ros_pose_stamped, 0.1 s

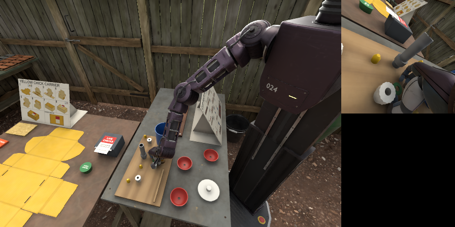R 448 -297 10, 0 0 -100, 19 -98 0, 20, tips 13 16 91, 14 62 91, 5 37 62, -8 34 56, -18 33 50. Base. Camera 603 169 758, -38 -66 -65, -86 52 -3
pose: {position: {x: 0.4476, y: -0.2975, z: 0.0096}, orientation: {x: -0.995, y: -0.096, z: 0.000, w: 0.001}}
gripper: {position: 0.0203}
thumb: {thumb_x: 0.0132, thumb_y: 0.0165, thumb_z: 0.0907}
index: {index_x: 0.0139, index_y: 0.0618, index_z: 0.0909}
middle: {middle_x: 0.0054, middle_y: 0.0370, middle_z: 0.0620}
ring: {ring_x: -0.0081, ring_y: 0.0336, ring_z: 0.0556}
little: {little_x: -0.0179, little_y: 0.0327, little_z: 0.0500}
base: {forward: 0.0000, left: 0.0000, turn_left: 0.000}

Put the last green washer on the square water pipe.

pose: {position: {x: 0.4473, y: -0.2974, z: 0.0091}, orientation: {x: -0.996, y: -0.091, z: 0.000, w: 0.001}}
gripper: {position: 0.0134}
thumb: {thumb_x: 0.0142, thumb_y: 0.0214, thumb_z: 0.0907}
index: {index_x: 0.0139, index_y: 0.0578, index_z: 0.0919}
middle: {middle_x: 0.0054, middle_y: 0.0370, middle_z: 0.0621}
ring: {ring_x: -0.0082, ring_y: 0.0336, ring_z: 0.0557}
little: {little_x: -0.0177, little_y: 0.0328, little_z: 0.0501}
base: {forward: 0.0000, left: -0.0002, turn_left: 0.000}
